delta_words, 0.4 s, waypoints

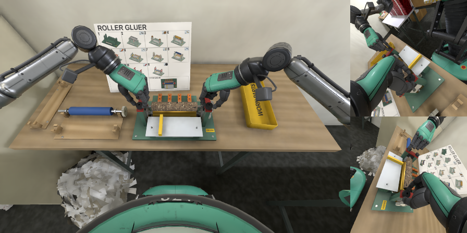R 123 368 293, 0 100 0, -95 0 30, 10, tips 15 30 125, 15 67 126, 6 43 74, -10 40 66, -21 39 60. L -129 366 294, 0 100 0, -96 0 30, 11, tips 15 -28 124, 15 -66 126, 6 -43 74, -10 -40 66, -21 -39 59. Base. Head 0 50. Camera 1298, 0 83 55, 100 0 0

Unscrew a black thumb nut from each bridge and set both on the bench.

R up 1 away 1 ccw 7 close 10t502521493i504476492m500500495r500500495l501500497 L up 2 ccw 7 close 11t502481494i504521493m500500495r500500495l501499496 B500500500
